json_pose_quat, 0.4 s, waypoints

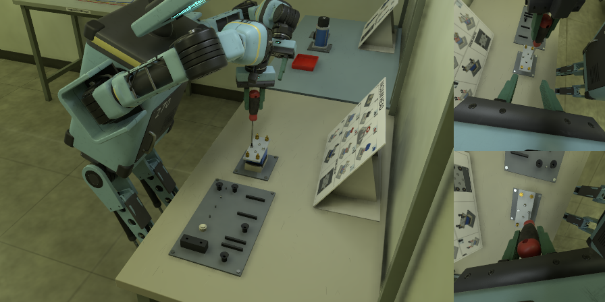R 376 43 229, -1 1 -100, -91 -42 0, 33. L 387 205 262, 0 -66 -75, -100 0 0, 46. Base. Camera 694 -1068 856, -28 77 -57, 94 35 1
{"right": {"position": [0.376, 0.043, 0.229], "rotation": [0.005, -0.843, 0.538, 0.006], "gripper": 0.033}, "left": {"position": [0.387, 0.205, 0.262], "rotation": [0.253, 0.661, -0.660, 0.250], "gripper": 0.046}, "base": [0.000, 0.000, 0.000]}

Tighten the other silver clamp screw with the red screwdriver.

{"right": {"position": [0.375, 0.042, 0.234], "rotation": [0.008, -0.920, 0.392, 0.008], "gripper": 0.001}, "left": {"position": [0.388, 0.205, 0.262]}}
